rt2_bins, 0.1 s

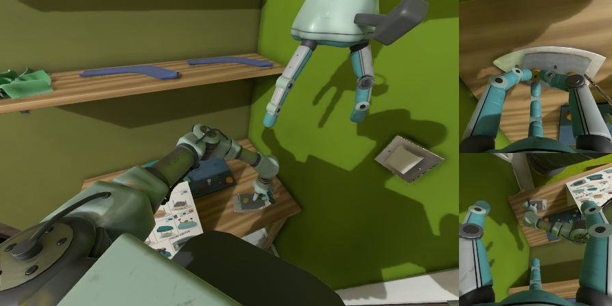R 383 24 619, 0 0 -100, 0 100 0, 142, tips 0 -82 147, 71 41 147, -71 41 147. L 522 63 54, 0 0 -100, -94 35 0, 15, tips 0 15 146, 13 -8 147, -13 -7 146. Base. Camera 101 35 745, 65 30 -70, 42 -91 0

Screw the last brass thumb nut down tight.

0 128 128 128 128 128 128 0 128 128 128 128 128 128 128 128 128 128 128 127 128 128 91 229 128 128 128 128 128 128 128 128 128 128 128 128
